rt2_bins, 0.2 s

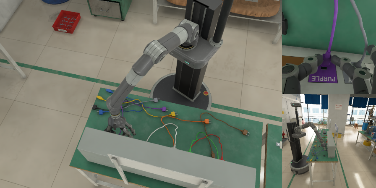R 779 4 870, 28 26 -92, -56 83 6, 16, tips 0 -25 175, 30 94 177, 0 14 178, -30 93 177. Base. Camera 1091 554 2471, -35 -35 -87, -64 77 -5

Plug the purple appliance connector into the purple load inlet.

0 135 131 128 128 128 128 253 128 125 130 128 128 128 128 131 130 128 128 128 128 128 128
